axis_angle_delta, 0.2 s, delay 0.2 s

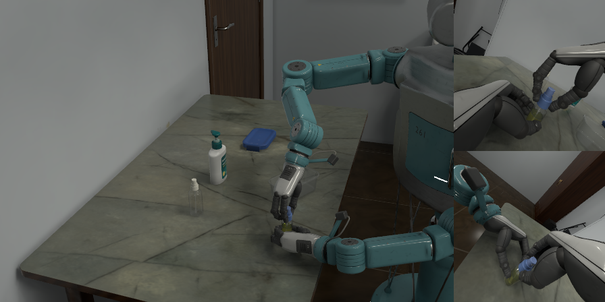R 579 -58 83, -1 0 -100, 91 41 0, 16, tips 13 31 124, 21 63 126, 4 60 124. L 581 -52 38, -28 -91 -31, -96 30 0, 22, tips 15 -28 124, 21 -66 125, 5 -65 124. Camera 1168 910 866, -35 -81 -46, -91 42 -4

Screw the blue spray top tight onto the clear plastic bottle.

right position: 0.0 0.0 0.0; rotation: 0.01 0.00 -1.00 47.4; gripper: 0.1; thumb: 0.5 1.5 -0.4; index: -0.1 -1.2 -0.4; middle: 0.0 -0.3 -0.1
left position: 0.0 0.0 0.0; rotation: 0.07 0.09 0.99 0.1; gripper: 0.8; thumb: 0.3 -2.3 -0.8; index: -0.1 1.8 -0.6; middle: 0.0 0.4 -0.1
